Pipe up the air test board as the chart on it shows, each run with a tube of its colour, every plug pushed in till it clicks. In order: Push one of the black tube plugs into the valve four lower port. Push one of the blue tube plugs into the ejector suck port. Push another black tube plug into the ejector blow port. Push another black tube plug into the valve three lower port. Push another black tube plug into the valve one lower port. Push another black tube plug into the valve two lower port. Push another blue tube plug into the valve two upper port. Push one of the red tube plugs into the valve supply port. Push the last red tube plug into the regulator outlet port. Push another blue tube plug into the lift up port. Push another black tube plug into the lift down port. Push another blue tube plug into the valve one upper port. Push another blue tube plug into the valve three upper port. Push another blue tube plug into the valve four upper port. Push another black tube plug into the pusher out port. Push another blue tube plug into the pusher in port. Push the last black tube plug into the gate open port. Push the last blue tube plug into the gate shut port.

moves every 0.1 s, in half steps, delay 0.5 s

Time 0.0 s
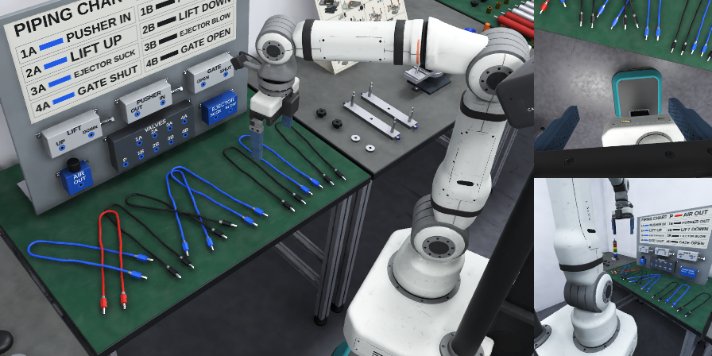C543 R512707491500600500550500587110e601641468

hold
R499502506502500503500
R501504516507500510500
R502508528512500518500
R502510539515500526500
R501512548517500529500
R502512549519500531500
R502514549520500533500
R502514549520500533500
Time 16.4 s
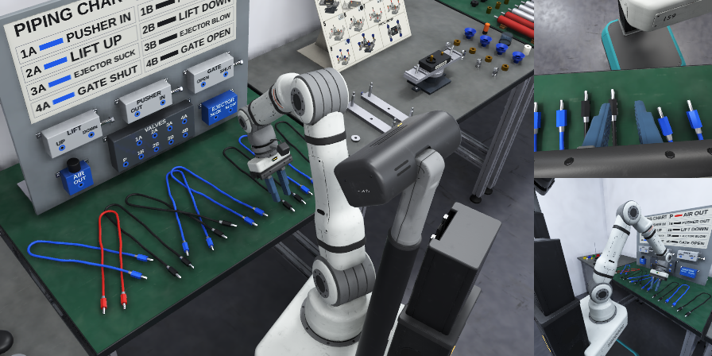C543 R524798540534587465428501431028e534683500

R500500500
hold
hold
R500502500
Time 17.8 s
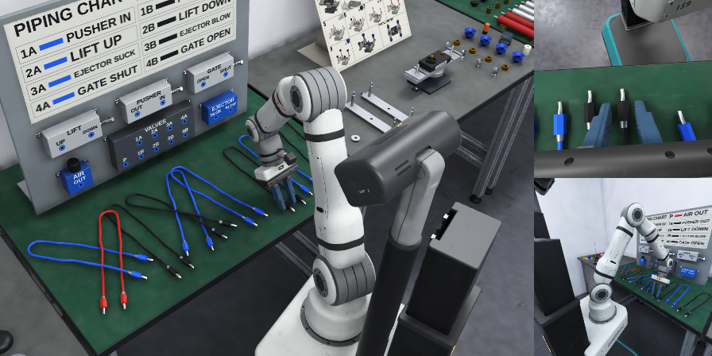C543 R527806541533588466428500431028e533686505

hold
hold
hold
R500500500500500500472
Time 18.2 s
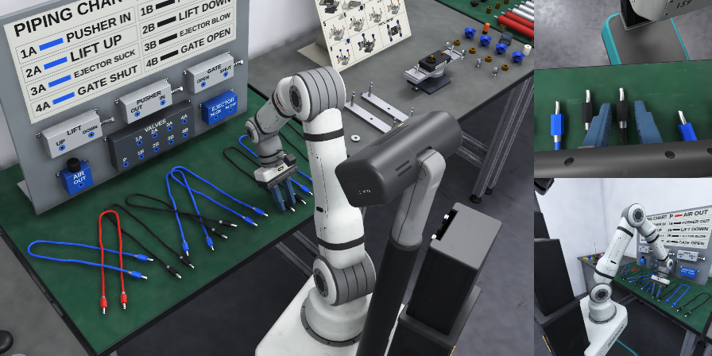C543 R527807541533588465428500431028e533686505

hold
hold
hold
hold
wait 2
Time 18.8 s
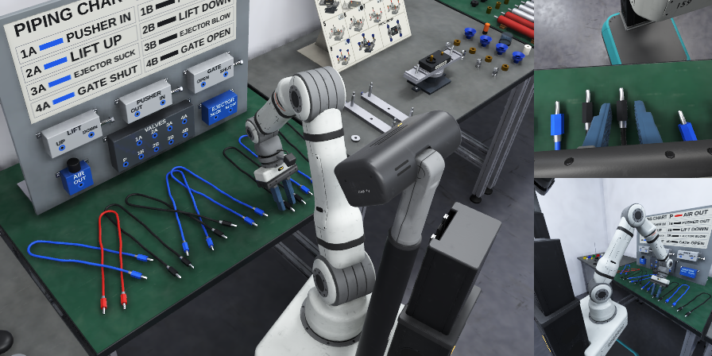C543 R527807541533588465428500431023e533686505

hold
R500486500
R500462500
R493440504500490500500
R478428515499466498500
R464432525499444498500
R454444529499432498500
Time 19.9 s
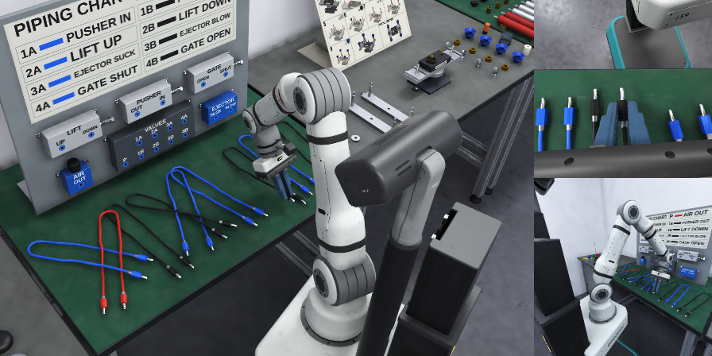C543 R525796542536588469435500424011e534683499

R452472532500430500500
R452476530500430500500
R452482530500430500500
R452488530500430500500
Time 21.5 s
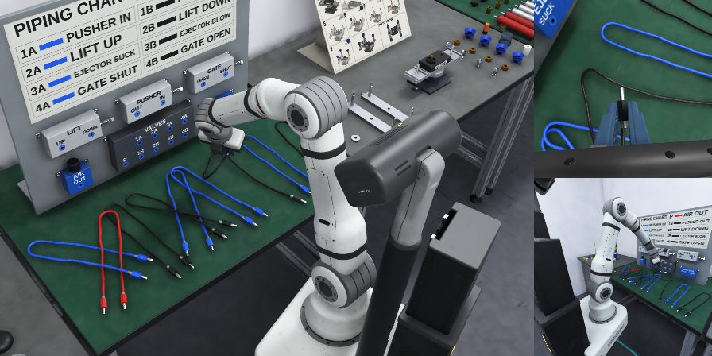C543 R486782567513587547596500473011e531678484

R453524541501446502500
R456524542501454502500
R463520537501462502500
R476514526500476500500
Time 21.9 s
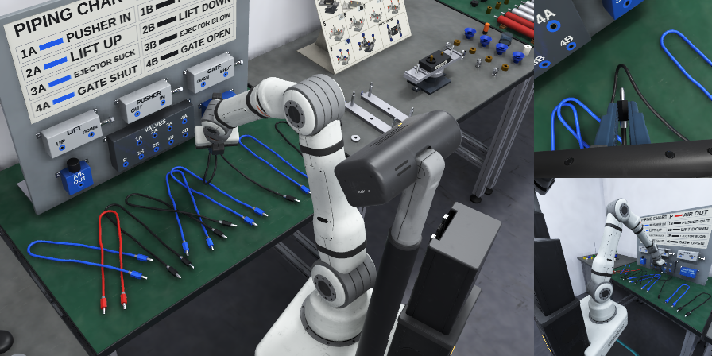C543 R475786573489587548597500523011e530680488

R490506509
R497500499
hold
hold
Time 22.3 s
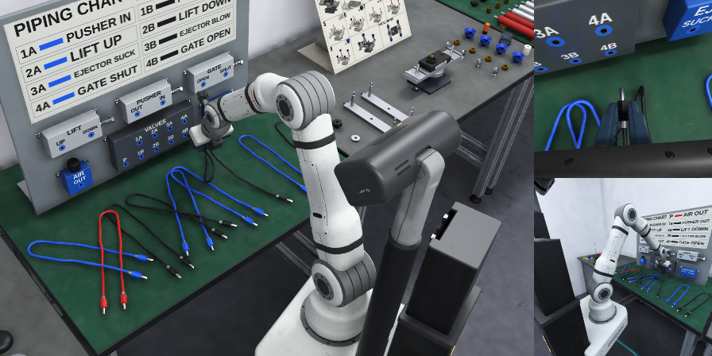C543 R465791582471587540582500558011e526685498

hold
R500500500
R496500505
R494498509
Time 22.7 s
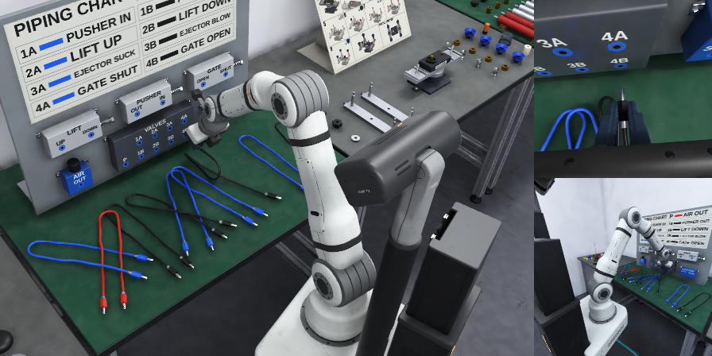C543 R462793585467587537575500566011e524687502

R494498509499500498500
R494498509
R494498509499498498500
R492498510
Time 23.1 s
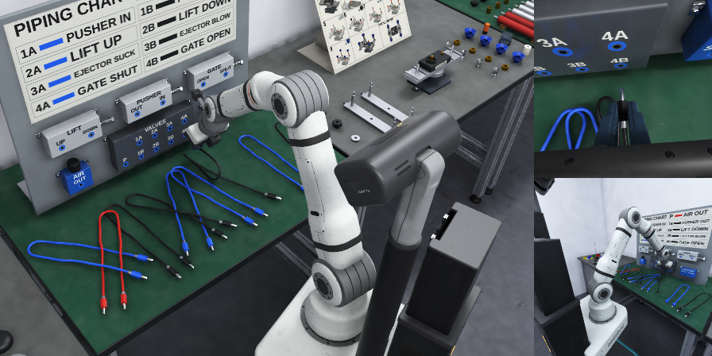C543 R462793585467587537575500566011e524687502

R495498511
R494500509
R494498509
R491498508
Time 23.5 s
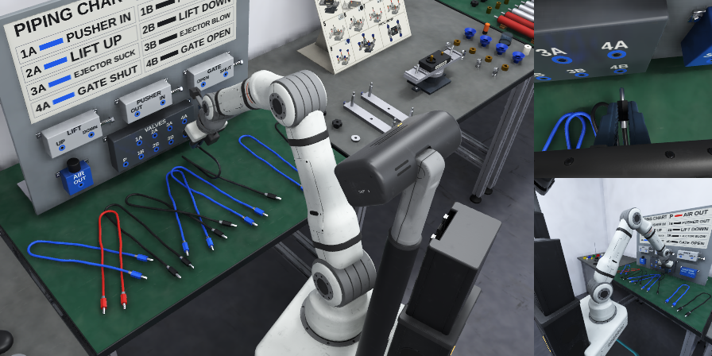C543 R461793586468588536575500566011e523688503

R491500508
R491500508
R492500510
R492500510
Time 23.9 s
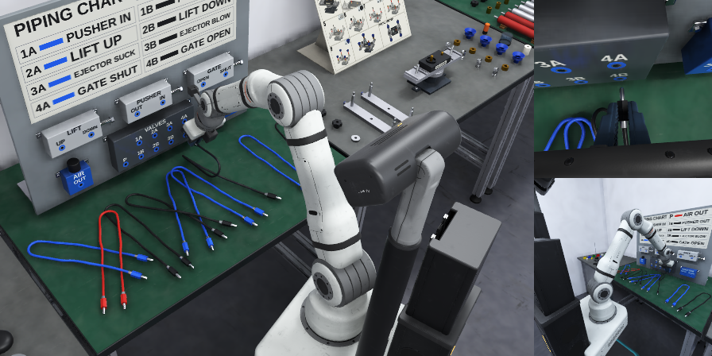C543 R460793589468588536575500567011e522689505

R492500510
R492498510
R492498513
R490498514
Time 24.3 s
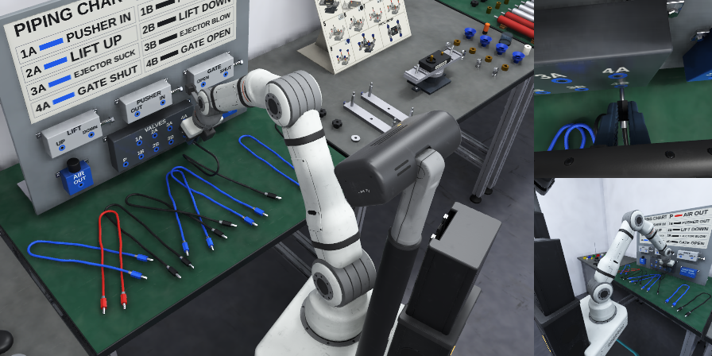C543 R458793590468588536574500567011e521690506

R492498513
R488500515501500502500
R485500517
R485500520
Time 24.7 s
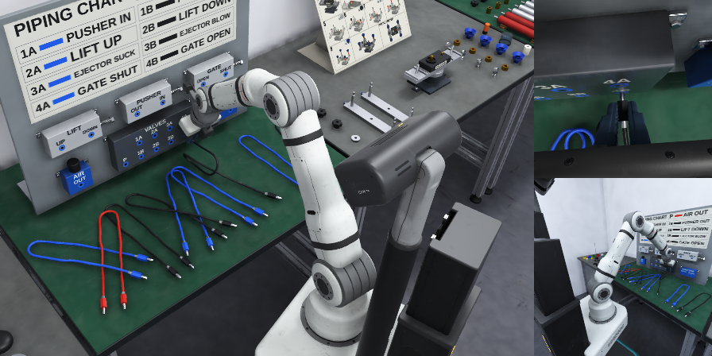C543 R457793592468588535574500567011e520692507

R485498517
R483500521
R498504504500500500500
hold
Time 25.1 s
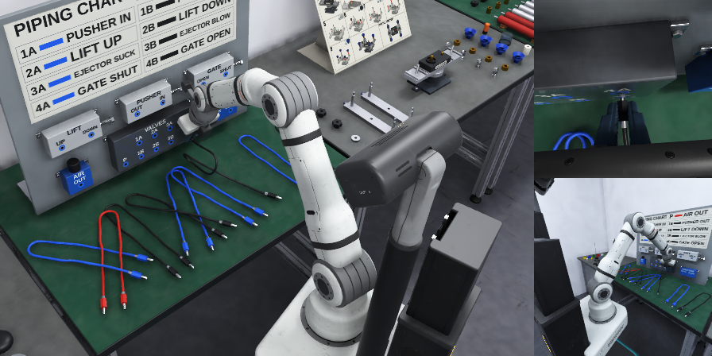C543 R456793593469589534574500567011e519693509

hold
hold
hold
hold
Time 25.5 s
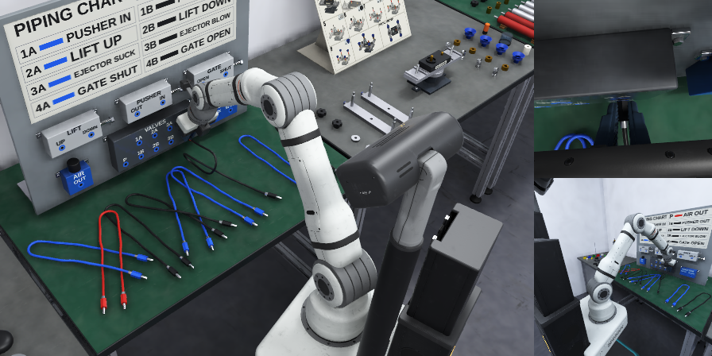C543 R455793593470589533574500567011e519694510

R498500501
hold
hold
hold
hold
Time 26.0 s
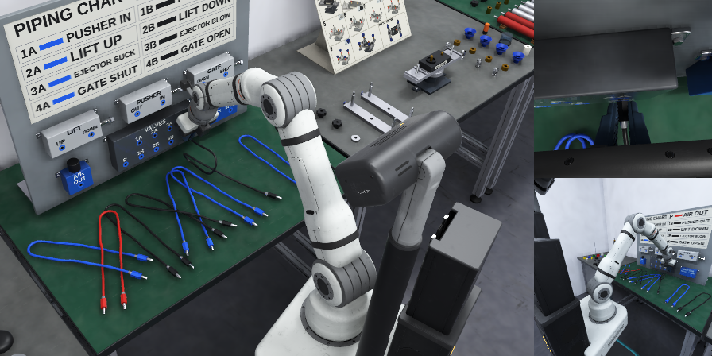C543 R455793593469589534574500567011e519693509

R500500500
hold
hold
hold
R500500500500500500517
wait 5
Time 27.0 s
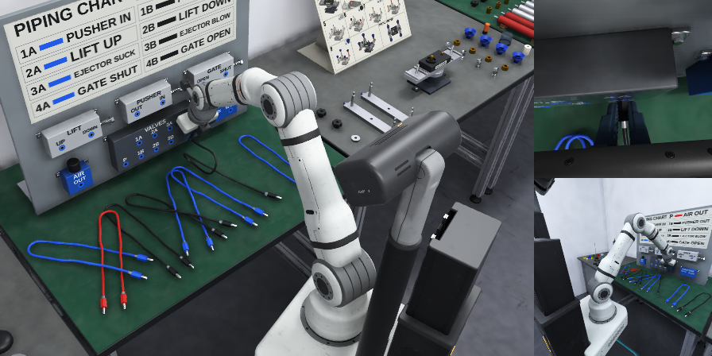C543 R455793593469589534574500567011e519693509

R504492495
R513474487
R528456474500508500500
R552446462500528500500
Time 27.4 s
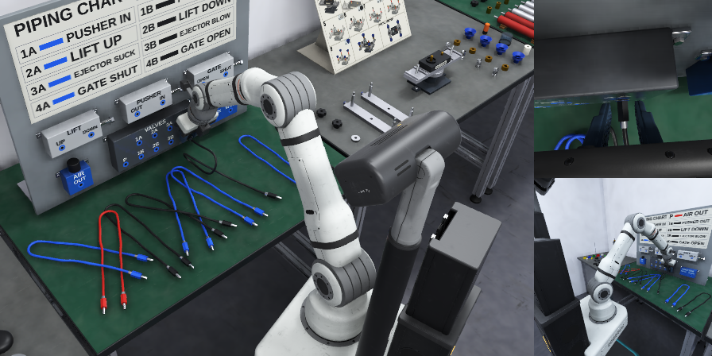C543 R455793594469589534574500567028e519693509

R569450458500548500500
R575462464500562500500
R575478471500570500500
R571486476502572499500
R568488476502572499500
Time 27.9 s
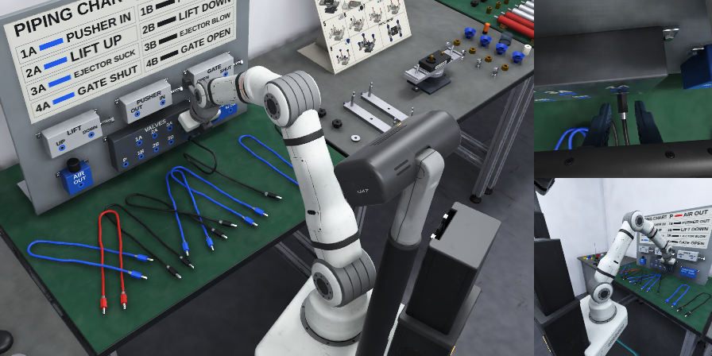C543 R458788591470589534576500566028e522690505

R568490478502572499500
R568492478502572499500
R568494478502572499500
R568496478502572499500
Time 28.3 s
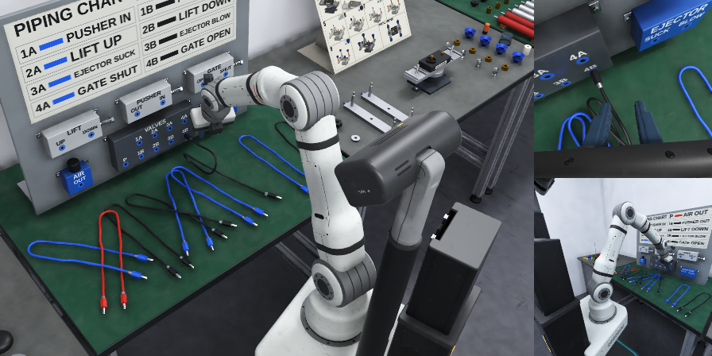C543 R472780584485589543595501531028e529682494

R568498478502572499500
R566502477500572500500
R565506478500570500500
R566510480499570498500
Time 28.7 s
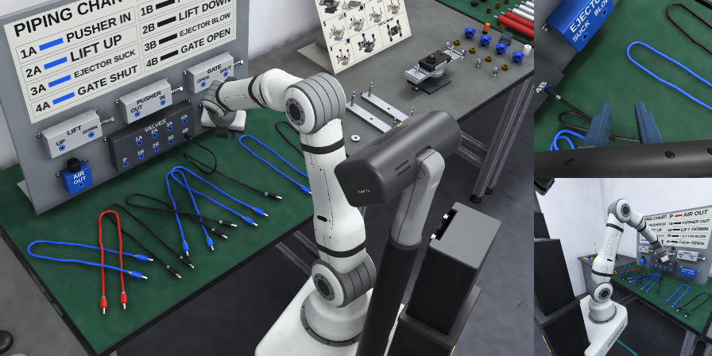C543 R486778579509588546598501481028e531680489

R565514478501570497500
R565516478501572497500
R565518478501572497500
R563522479499570498500
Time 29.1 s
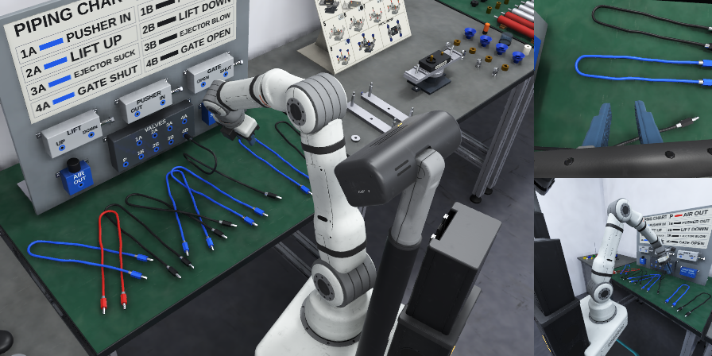C543 R500778574530588537576501435028e531680489

R563526479499570498500
R563526479499570498500
R563528479499570498500
R562530477500570500500
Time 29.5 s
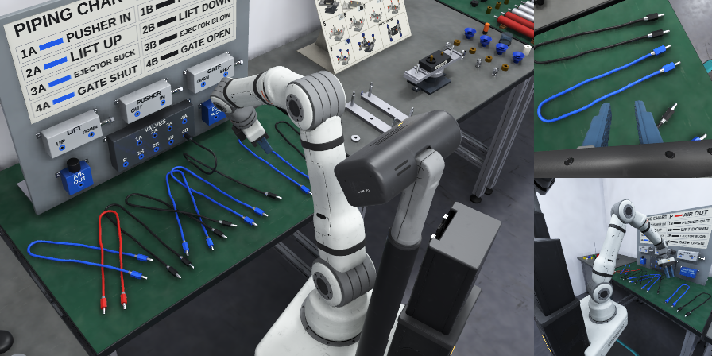C543 R514780570545587518535501406028e531681494

R562536477502570499500
R557538481499564498500
R543534485499548498500
R526524492500530500500
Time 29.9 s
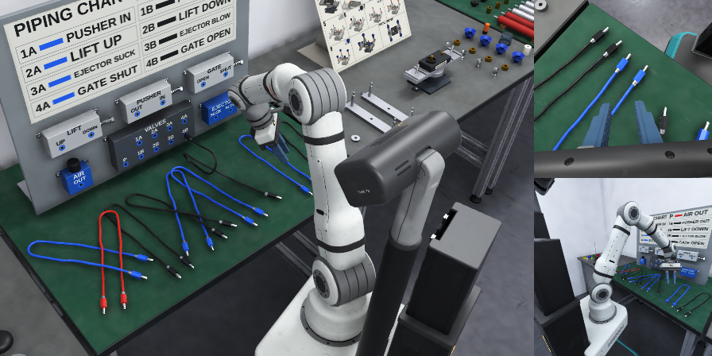C543 R527785566549587493485500401028e533684501

R511510495500514500500
hold
R500500500
hold
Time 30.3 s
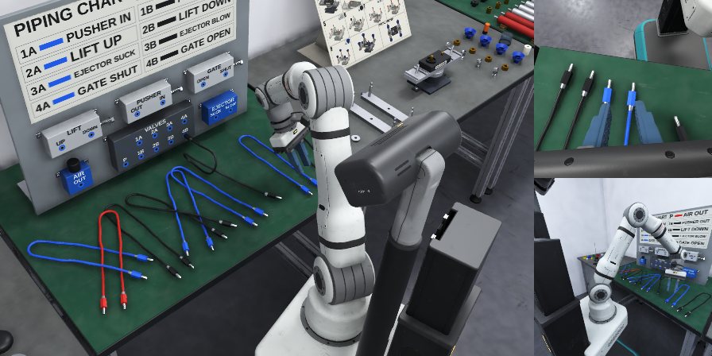C543 R539792562540587470440500420028e538687508

R504502502
R512510507
R521520513500502500500
R525528515
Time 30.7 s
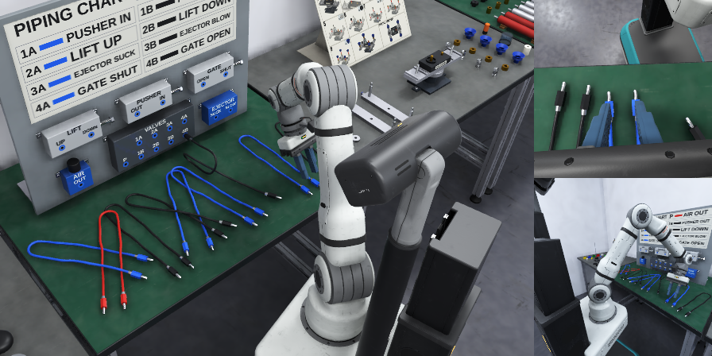C543 R543796561536587465429500429028e540688511

R522532512
R513538505
R507536503
R501528502
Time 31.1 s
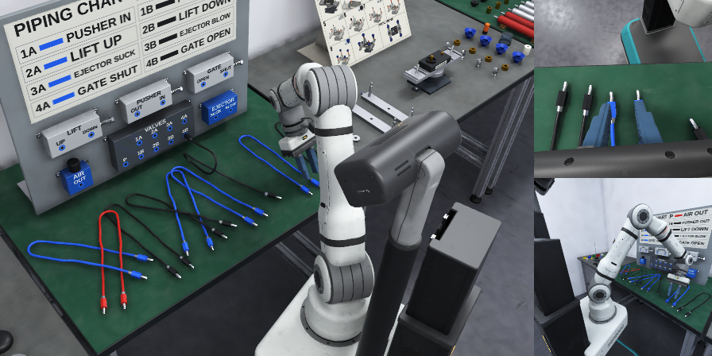C543 R544797561536586465430500429028e541688512

R500516500
hold
hold
R500504500500502500472
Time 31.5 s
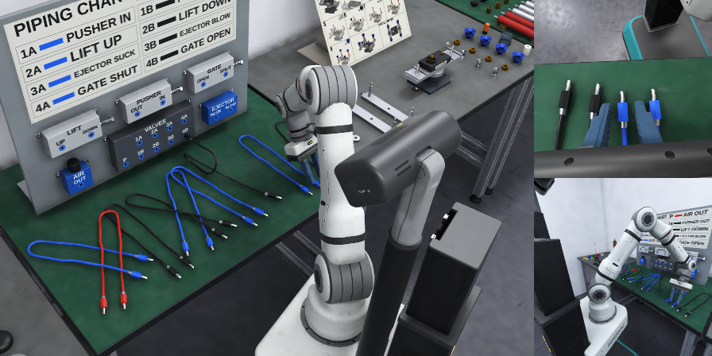C543 R548804564535586464429500430028e542691516

hold
hold
hold
hold
hold
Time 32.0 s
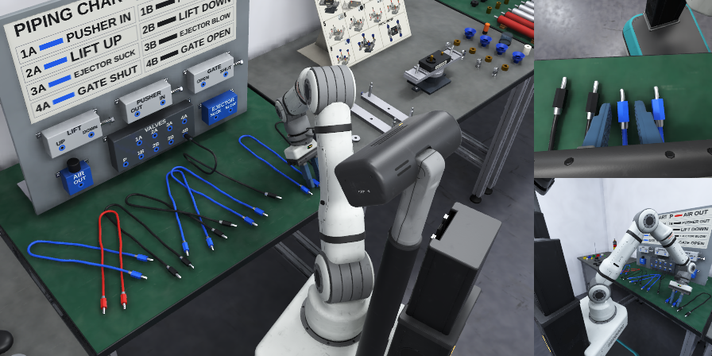C543 R548807564535587464429500430028e541693519

hold
R503502501
R503490501
R503466501
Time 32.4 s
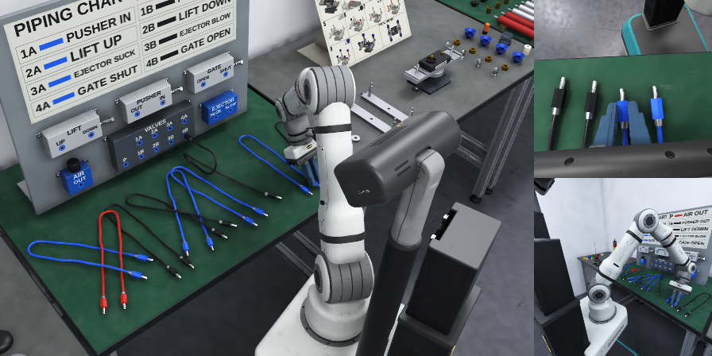C543 R547807564535586464428500430012e541693519

R495442503502490499500
R479428512500466500500
R463430520500446500500
R453442527500434500500
R452454530500432500500
R452464530500430500500
